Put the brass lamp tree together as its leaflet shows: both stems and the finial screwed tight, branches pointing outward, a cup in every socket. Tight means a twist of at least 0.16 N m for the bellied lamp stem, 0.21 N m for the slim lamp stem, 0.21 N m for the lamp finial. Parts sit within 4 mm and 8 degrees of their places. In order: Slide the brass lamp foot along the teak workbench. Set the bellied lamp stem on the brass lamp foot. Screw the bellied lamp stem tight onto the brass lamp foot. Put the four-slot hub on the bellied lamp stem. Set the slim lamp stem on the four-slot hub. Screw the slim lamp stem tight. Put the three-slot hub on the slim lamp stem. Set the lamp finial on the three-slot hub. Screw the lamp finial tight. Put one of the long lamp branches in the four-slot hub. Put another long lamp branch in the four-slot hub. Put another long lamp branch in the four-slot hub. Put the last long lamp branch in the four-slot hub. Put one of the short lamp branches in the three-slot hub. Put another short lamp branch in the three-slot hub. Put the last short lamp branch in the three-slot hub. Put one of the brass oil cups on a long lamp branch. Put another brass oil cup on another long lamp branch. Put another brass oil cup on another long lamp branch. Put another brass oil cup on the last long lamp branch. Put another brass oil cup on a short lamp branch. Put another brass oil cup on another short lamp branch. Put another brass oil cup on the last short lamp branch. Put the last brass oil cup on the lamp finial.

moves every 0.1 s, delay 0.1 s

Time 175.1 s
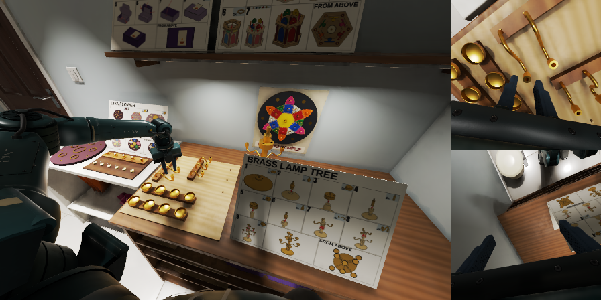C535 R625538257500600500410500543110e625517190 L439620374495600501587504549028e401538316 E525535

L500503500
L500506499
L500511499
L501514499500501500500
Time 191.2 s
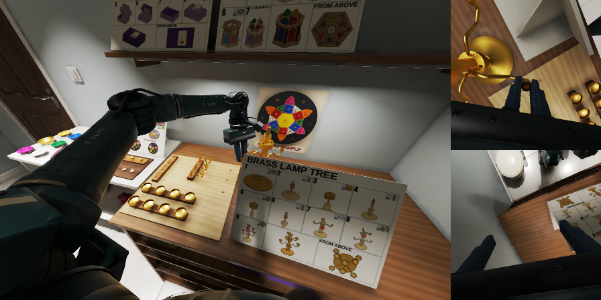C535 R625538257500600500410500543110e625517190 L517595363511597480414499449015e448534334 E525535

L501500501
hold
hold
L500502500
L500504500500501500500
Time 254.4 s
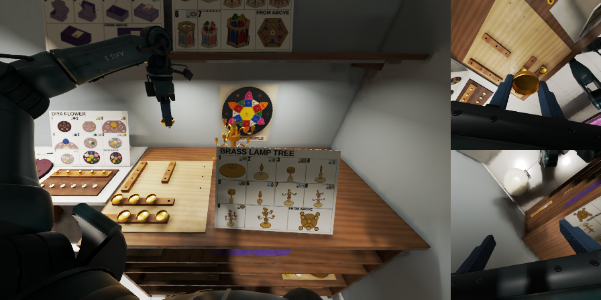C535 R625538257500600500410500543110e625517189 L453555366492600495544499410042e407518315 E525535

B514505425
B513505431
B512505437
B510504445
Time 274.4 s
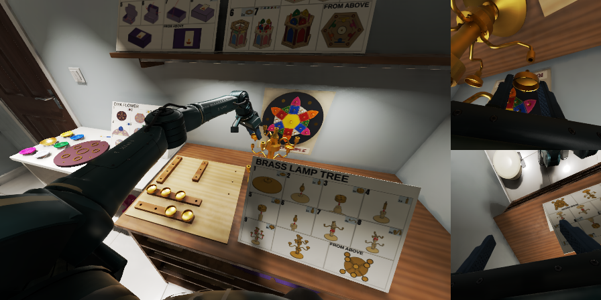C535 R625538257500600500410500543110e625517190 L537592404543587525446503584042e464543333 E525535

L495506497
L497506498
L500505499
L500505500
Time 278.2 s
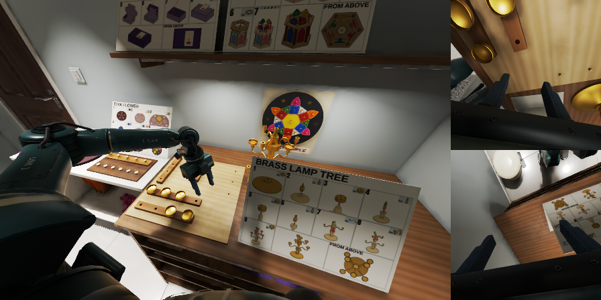C535 R625538257500600500410500543110e625517190 L479617343519596480575499566055e406548320 E525535

L464516461495527498500
L475511473496519498500
L487506485497511499500
hold
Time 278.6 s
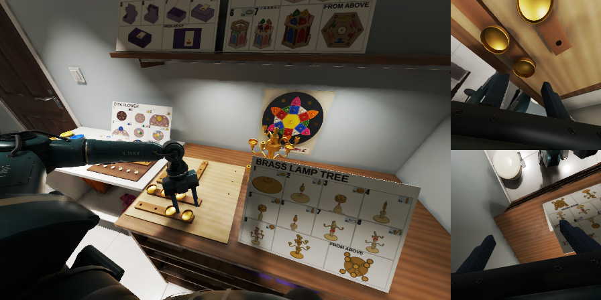C535 R625538257500600500410500543110e625517190 L466623329513594469593500537055e396548312 E525535

hold
L500500500
L500501500
L500503500
L500506500
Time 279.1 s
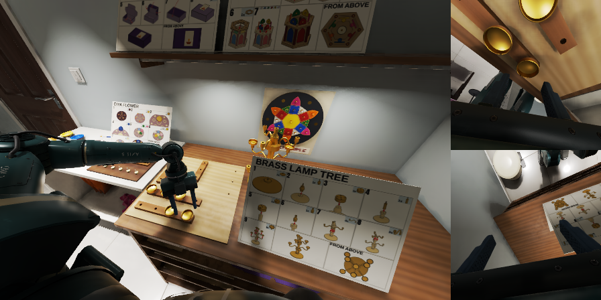C535 R625538257500600500410500543110e625517190 L465623328512594468594500535055e396548311 E525535

L500510500
L500514500
L501516501
L500516500
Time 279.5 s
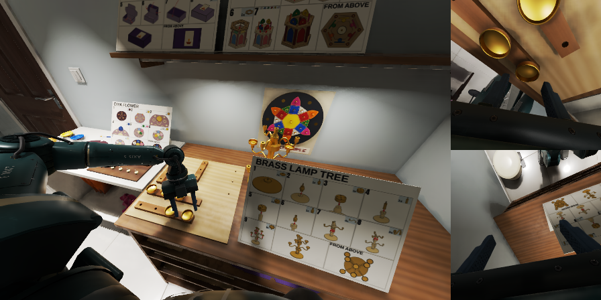C535 R625538257500600500410500543110e625517190 L465627328512594468594500535055e397550312 E525535

L501512500
L500508500
L500504500
hold
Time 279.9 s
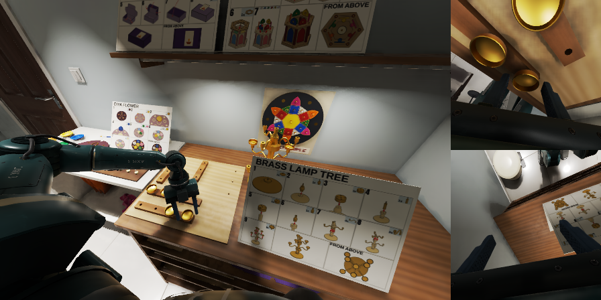C535 R625538257500600500410500543110e625517190 L465632328512594467594500535055e398551313 E525535

L500500500
hold
L500500500500500500460
L500500500500500500460
L500500500500500500460
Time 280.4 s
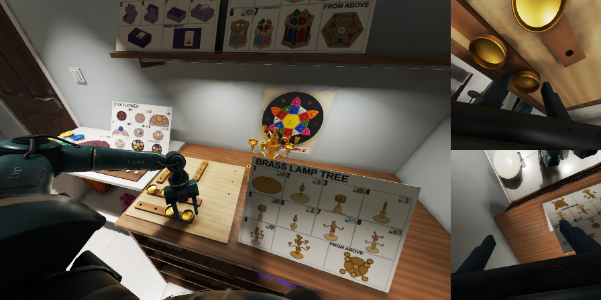C535 R625538257500600500410500543110e625517190 L465633328512594468594500535053e398551313 E525535

L500500500500500500460
L500499500500500500490
L500496500500500500490
L500492500500500500490
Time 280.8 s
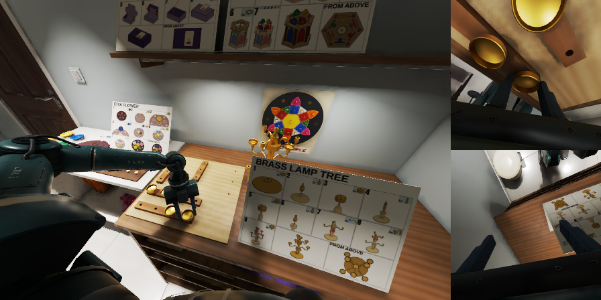C535 R625538257500600500410500543110e625517190 L465633328512594468594500535042e398551313 E525535

L501486501
L502481503500499500500
L508477510500497500500
L516475519501494500500
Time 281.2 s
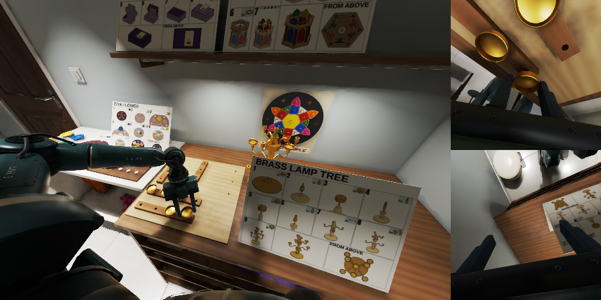C535 R625538257500600500410500543110e625517190 L466627328512594468593500536042e397550312 E525535

L525472530501491500500
L531470538501489500500e524491521
L534468542501488499500
L535467544501487499500
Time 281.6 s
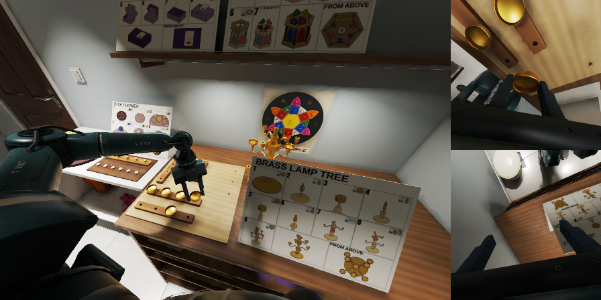C535 R625538257500600500410500543110e625517190 L477614342516594471588500548042e407546321 E525535

L534468543500487499500
L535469542500487499500
L536470539501487498500
L537472533501488498500
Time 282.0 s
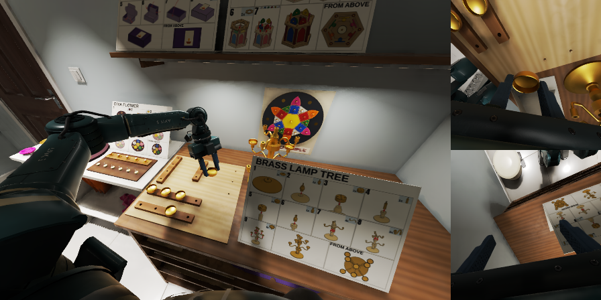C535 R625538257500600500410500543110e625517190 L490602358522594474578499562042e418544327 E525535

L541478521500490499500
L545485508500491499500
L550492493500493499500
L552496482500495499500
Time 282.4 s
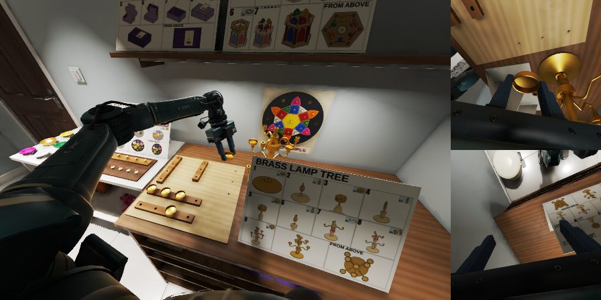C535 R625538257500600500410500543110e625517190 L509593367528594478567497574042e436541333 E525535

L544499480500496499500
L531500485e517497502
L516500492e510495501
L506500497500499500500e503498500
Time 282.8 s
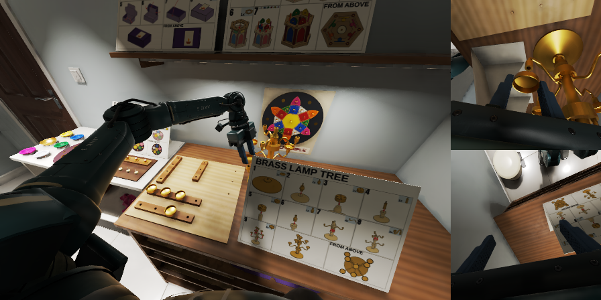C535 R625538257500600500410500543110e625517190 L525592360529593480563497577042e443540334 E525535

L500500500e500500500
hold
hold
hold
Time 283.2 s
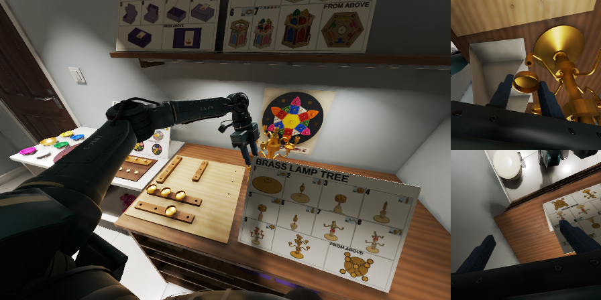C535 R625538257500600500410500543110e625517190 L527592359530593480563497578042e445540334 E525535

hold
L497502503
L495504505
L495505504
L497505503
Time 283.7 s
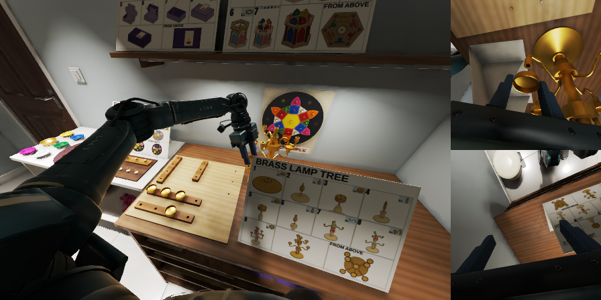C535 R625538257500600500410500543110e625517190 L525593361530593480563497578042e444540334 E525535

L498505501
L499505501
L500505500
L501505500
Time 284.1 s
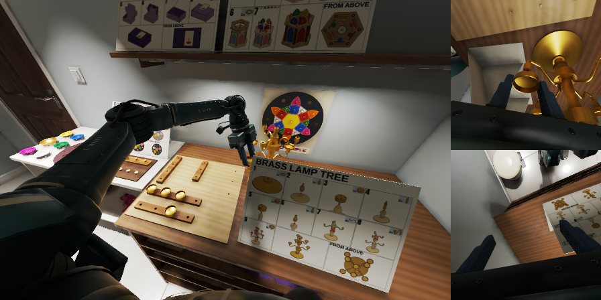C535 R625538257500600500410500543110e625517190 L524595361529593480563497578042e444541334 E525535

L501505500
L500505500
L501505501500500500500
hold
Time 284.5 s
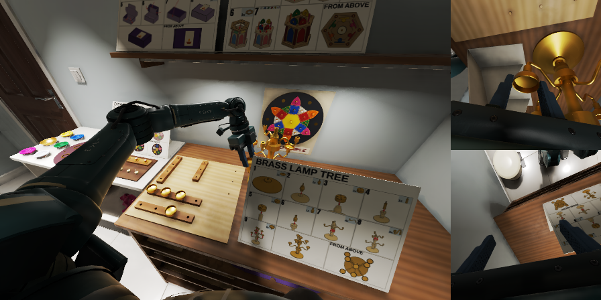C535 R625538257500600500410500543110e625517190 L525597361529593480563497578042e444542334 E525535

L500499500
hold
hold
L501502500
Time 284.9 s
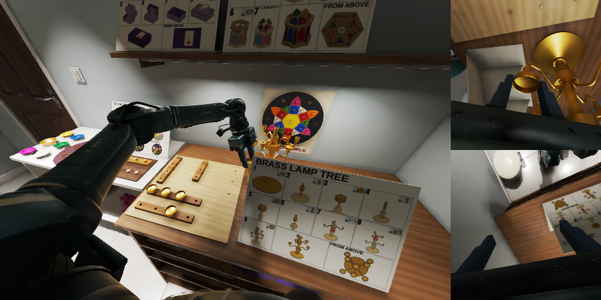C535 R625538257500600500410500543110e625517190 L525598361529593480563497578042e444542334 E525535

L501504500
L501504500
L501503500500500500513
hold
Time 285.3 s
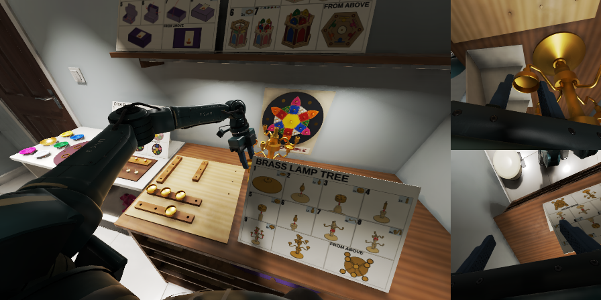C535 R625538257500600500410500543110e625517190 L525599361529593480563498578042e444543334 E525535

hold
hold
hold
hold
L496492501501502500500
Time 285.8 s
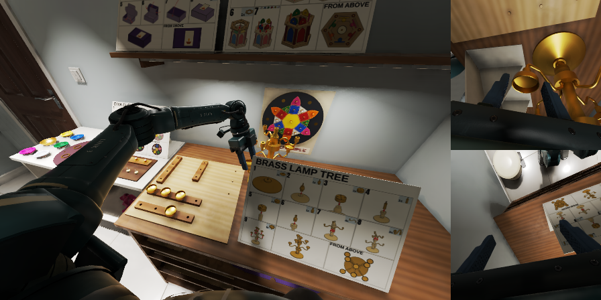C535 R625538257500600500410500543110e625517190 L525599361529593480563497578055e445543334 E525535

L490485501502505501500
L476483501504513503500
L462489500507523505500
L449495500509532507500
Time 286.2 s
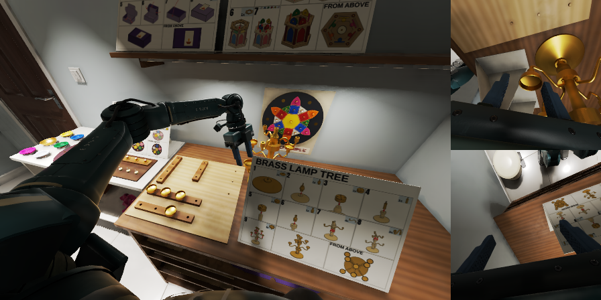C535 R625538257500600500410500543110e625517190 L518594362524595480572496569055e442540334 E525535

L440499499509539509500
L436501498507543510500
L436501498505544510500
L436503498502543511500
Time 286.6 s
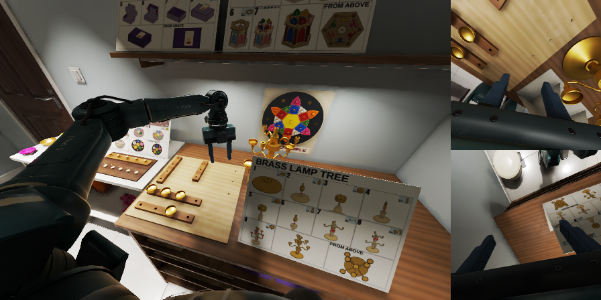C535 R625538257500600500410500543110e625517190 L493593361502599484598501518055e430538331 E525535

L437507499499542512500
L437513499497541512500e475498489
L440520499495540511500
L440526499492539511500
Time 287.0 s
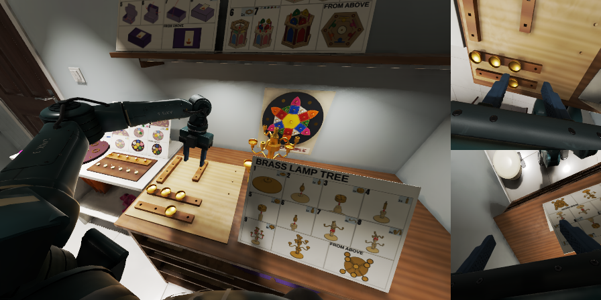C535 R625538257500600500410500543110e625517190 L467597361478597489590516459055e418537327 E525535

L442530499491538512500
L443532499489537513500
L443533499487536513500
L443533499484535513500
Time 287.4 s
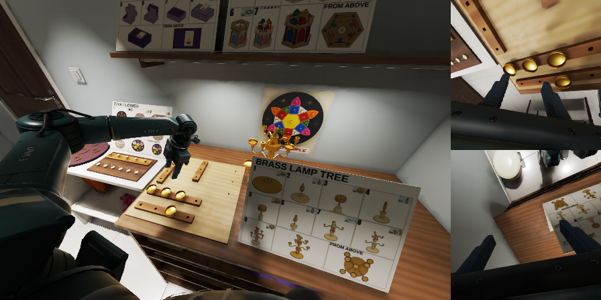C535 R625538257500600500410500543110e625517190 L442609361457590493552518416055e408541322 E525535

L445531499484533512500
L456525499486526510500
L469517499489518508500
L484508500494510505500
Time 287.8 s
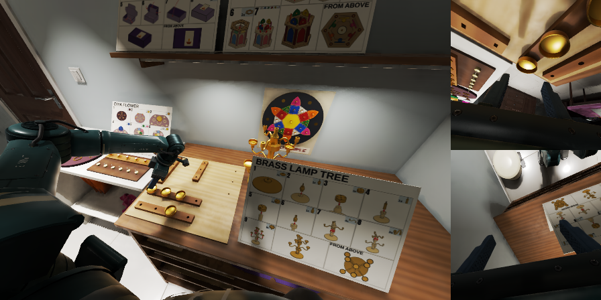C535 R625538257500600500410500543110e625517190 L422621360441580496510503401055e403545318 E525535

L494503500
hold
hold
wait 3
L501499500
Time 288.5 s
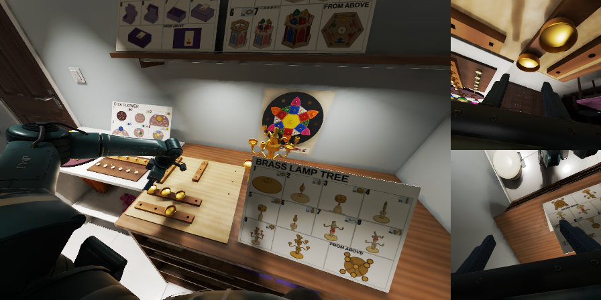C535 R625538257500600500410500543110e625517190 L419623360438579497505500400055e402546317 E525535

hold
hold
hold
L500503500
L500506500
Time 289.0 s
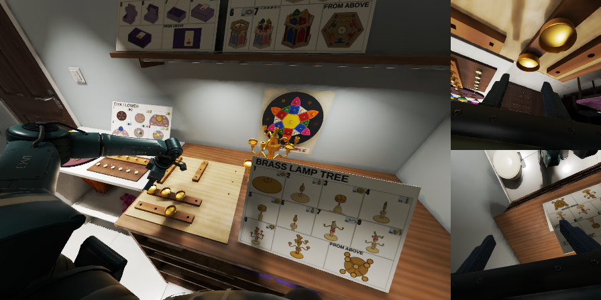C535 R625538257500600500410500543110e625517190 L419622360438579497505500400055e402545317 E525535

L500511500
L500514501
L499516501499500500500e507502505
L499515500
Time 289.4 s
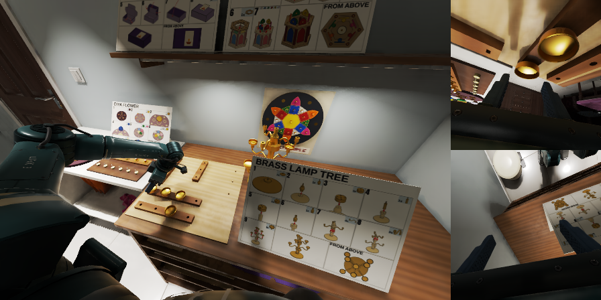C535 R625538257500600500410500543110e625517190 L419628360438578497505499400055e404547319 E525535

L500512500
L500509500
hold
hold
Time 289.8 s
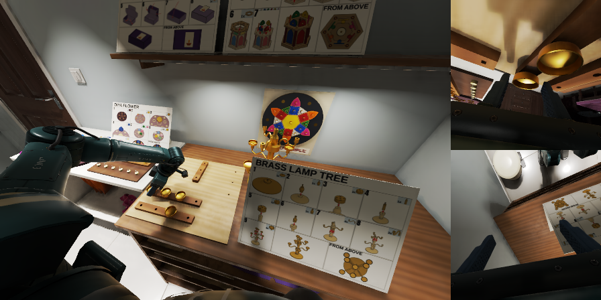C535 R625539257500600500410500543110e625517189 L419633360438578496505499400055e406549320 E525535

L500500500
hold
L500500500500500500460
L500500500500500500460
L500500500500500500460
L500500500500500500460
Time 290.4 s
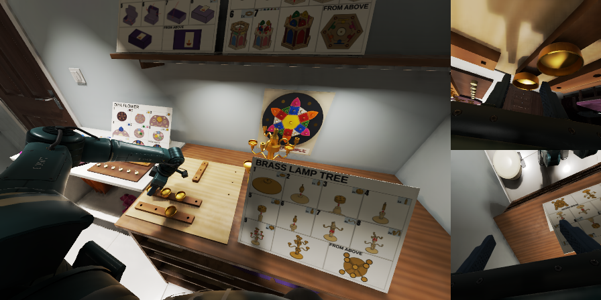C535 R625539257500600500410500543110e625517189 L419633360438579496505499400043e406549320 E525535

L500500500500500500490
L500500500500500500490
L500500500500500500490
L500496500
L500491500
L501485500
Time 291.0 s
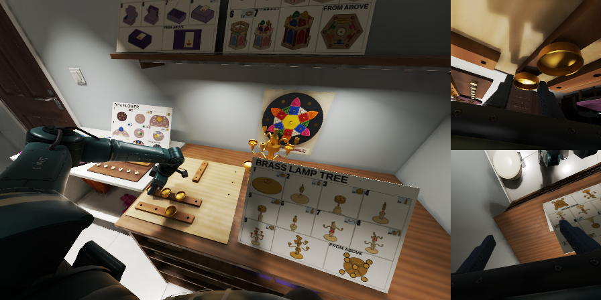C535 R625539257500600500410500543110e625517189 L419632360438578496505499400042e406549320 E525535

L505480500499502499500
L516475502498506497500
L529471505497511495500
L542468507496516493500
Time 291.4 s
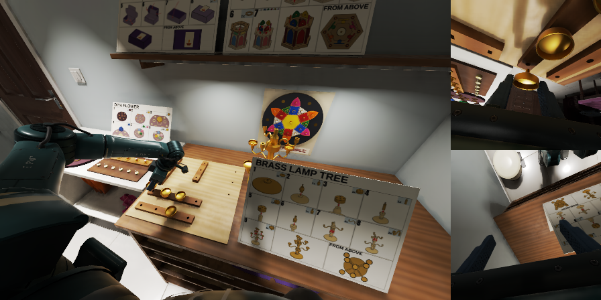C535 R625539257500600500410500543110e625517189 L422624361440580498501498400042e404546319 E525535

L551466508495519492500
L555465509496521492500
L556465509496522492500e518485511
L556464509497523492500e521481511
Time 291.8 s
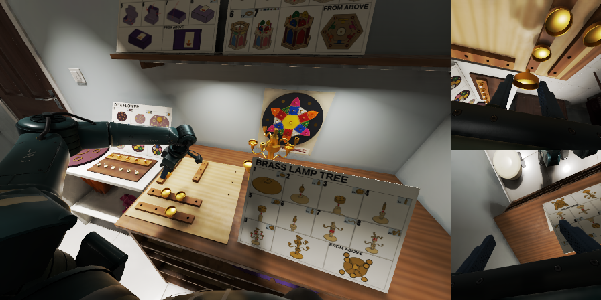C535 R625539257500600500410500543110e625517189 L442611364450586507475493404042e408542322 E525535

L556464508498523493500e523482511
L556464508499523494500
L556464509499523494500
L556465509500524495500
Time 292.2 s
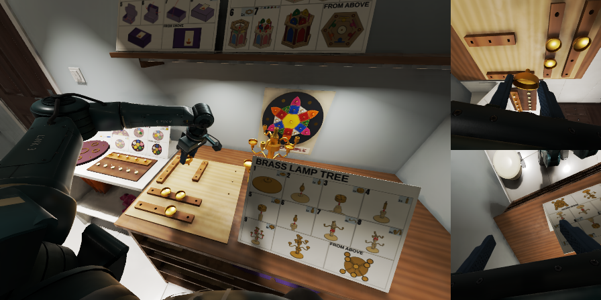C535 R625538257500600500410500543110e625517190 L465594367463591519444494418042e418533326 E525535

L556464509502523496500
L556464509503523496500
L556463509503523497500
L555464509504524498500
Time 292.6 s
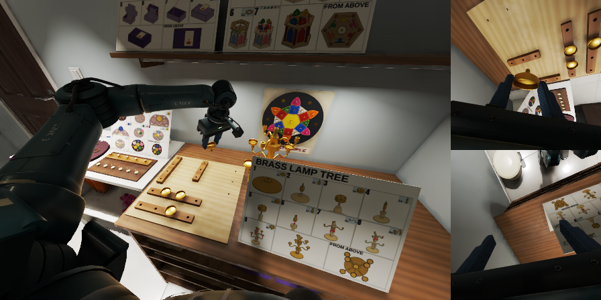C535 R625538257500600500410500543110e625517190 L489579371478593530419499441042e430527330 E525535

L556464509505524498500
L556466512506523499500
L554471515507523499500
L552482523508523500500
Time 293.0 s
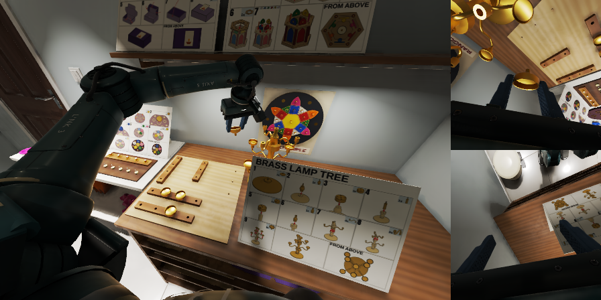C535 R625538257500600500410500543110e625517190 L513565375492591541404504472042e446521331 E525535

L550492532508522501500
L548503541509521501500
L545510545510520501500
L536512539509517501500
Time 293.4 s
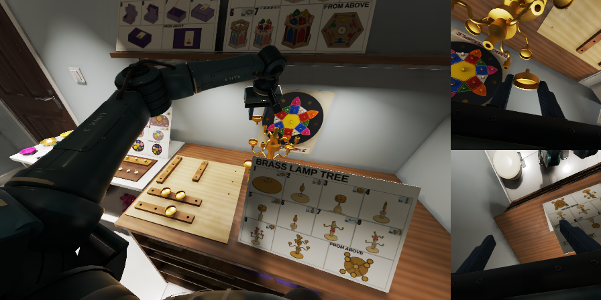C535 R625538257500600500410500543110e625517190 L537561390508585552400504508042e467523330 E525535

L525508529507512501500
L513504516504506501500
L503502506502502500500
L499501501
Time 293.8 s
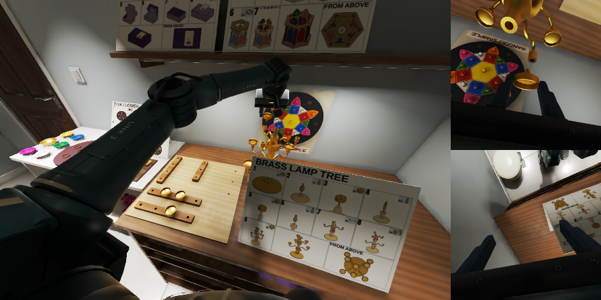C535 R625538257500600500410500543110e625517190 L546564400514581556403501523042e475527329 E525535

hold
L499501500
L498503498
L496504497
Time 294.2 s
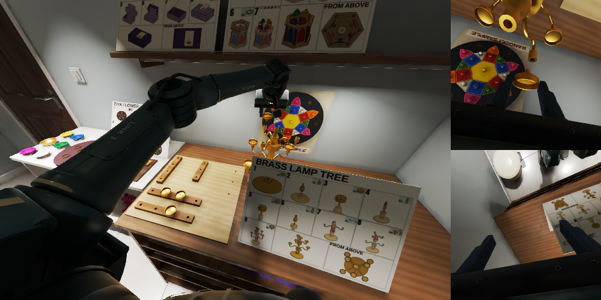C535 R625538257500600500410500543110e625517190 L546564400515581557403502523042e474527329 E525535

L495505497
L497506498
L499507498
L500506500
